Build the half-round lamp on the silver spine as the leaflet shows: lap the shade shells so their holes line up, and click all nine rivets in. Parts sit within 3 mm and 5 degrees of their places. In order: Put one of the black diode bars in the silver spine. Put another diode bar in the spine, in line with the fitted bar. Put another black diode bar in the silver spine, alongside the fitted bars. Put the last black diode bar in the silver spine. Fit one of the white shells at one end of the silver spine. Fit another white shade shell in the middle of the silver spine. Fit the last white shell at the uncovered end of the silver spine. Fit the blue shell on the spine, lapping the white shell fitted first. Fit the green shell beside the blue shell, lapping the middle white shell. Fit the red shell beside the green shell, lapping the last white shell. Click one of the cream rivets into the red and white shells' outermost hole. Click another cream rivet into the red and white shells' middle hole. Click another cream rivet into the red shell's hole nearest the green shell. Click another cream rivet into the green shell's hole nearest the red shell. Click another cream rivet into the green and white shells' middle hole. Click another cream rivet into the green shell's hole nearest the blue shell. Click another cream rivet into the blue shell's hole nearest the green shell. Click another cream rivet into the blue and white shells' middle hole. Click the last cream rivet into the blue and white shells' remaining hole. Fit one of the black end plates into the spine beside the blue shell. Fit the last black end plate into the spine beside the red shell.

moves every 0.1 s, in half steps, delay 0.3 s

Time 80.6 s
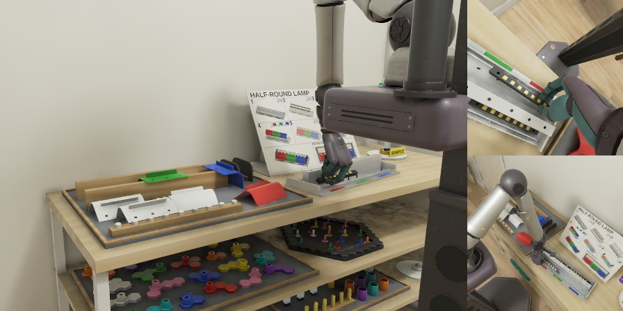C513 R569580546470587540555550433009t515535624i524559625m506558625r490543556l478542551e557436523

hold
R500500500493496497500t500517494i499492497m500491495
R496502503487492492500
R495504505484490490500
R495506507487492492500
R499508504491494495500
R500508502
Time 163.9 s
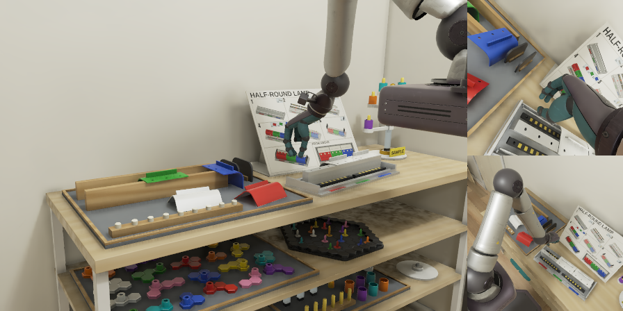C513 R543565558501600499433501574015t515532624i523562626m507562625r490540566l479539559e564429515

R376498427482508489500e466508429
R375498430473512482500
R375498430468516477500
R375498430465518475500
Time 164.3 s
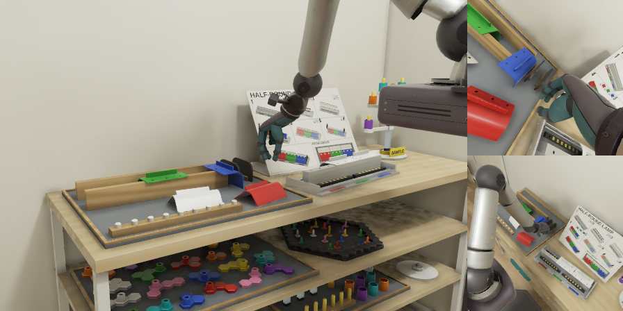C513 R523566546503600495434506575015t515532624i523562626m507562625r490540566l479539559e556431501

R374498428463518474500
R374498428461518474500
R377500429461518474500
R379502433463518474500
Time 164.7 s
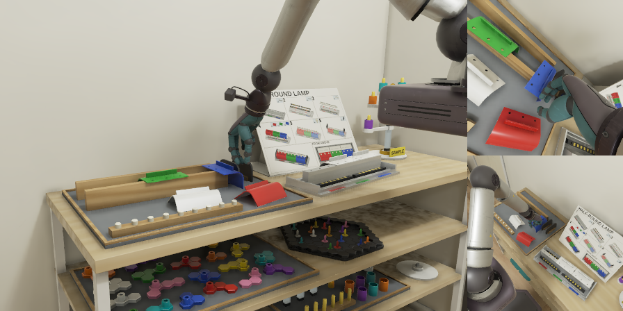C513 R505566536513597478442525578015t515532624i523562626m507562625r490540566l479539559e553433498

R386504434464518476500
R409514442470514481500
R450530456
R483534470491504493500
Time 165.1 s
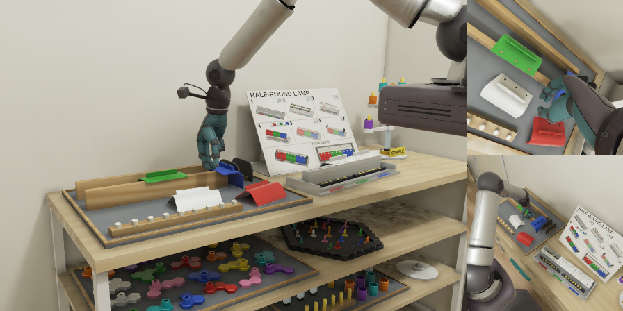C513 R482566523525586455457551574015t515532624i523562626m507562625r490540566l479539559e544448500

R499524484
hold
hold
hold
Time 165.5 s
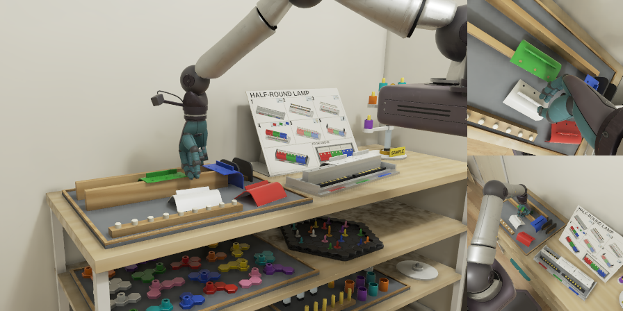C513 R476571517528580447463560571015t515532624i523562626m507562625r490540566l479539559e541458501

hold
hold
hold
hold
R504498501
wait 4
